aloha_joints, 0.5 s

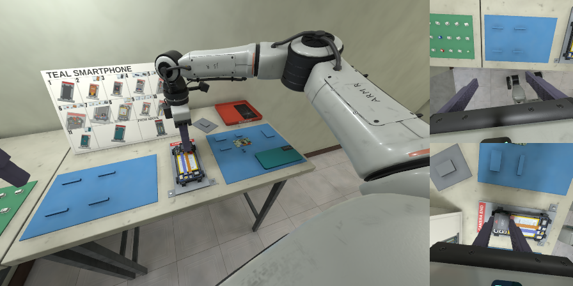R joints 107 24 -107 77 -72 84 -30, 538 -132 53, 0 0 -100, -98 18 0, 40. L joints -34 136 54 100 127 -92 44, 419 249 208, 0 0 -100, 0 -100 0, 128. Torso joints 292. Head -28 42. Camera 144 -40 407, 65 -35 -67, -48 -88 0
[-0.599, 2.373, 0.951, 1.739, 2.225, -1.609, 0.769, 1.00, 1.868, 0.411, -1.869, 1.335, -1.262, 1.472, -0.521, 0.32, 0.292, -0.497, 0.733]

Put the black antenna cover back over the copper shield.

[-0.599, 2.372, 0.951, 1.740, 2.225, -1.609, 0.768, 1.00, 1.856, 0.422, -1.874, 1.353, -1.274, 1.446, -0.498, 0.29, 0.292, -0.496, 0.733]
